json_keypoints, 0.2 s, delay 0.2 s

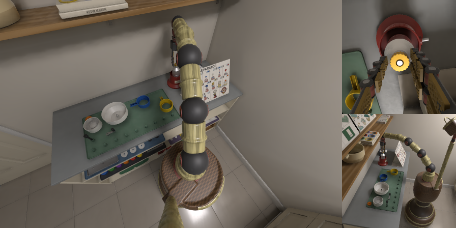R 661 -466 223, 0 1 -100, -36 -93 0, 42. Base. Camera 31 140 817, 40 -35 -85, -66 -75 0
{"arm": {"points": [661.0, -466.7, 343.4, 671.7, -437.2, 223.5, 649.7, -495.0, 223.3]}, "base": [0.0, 0.0, 0.000]}

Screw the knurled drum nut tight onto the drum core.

{"arm": {"points": [662.3, -467.1, 343.4, 647.4, -439.1, 223.6, 675.3, -494.4, 223.2]}, "base": [0.0, -0.1, 0.000]}
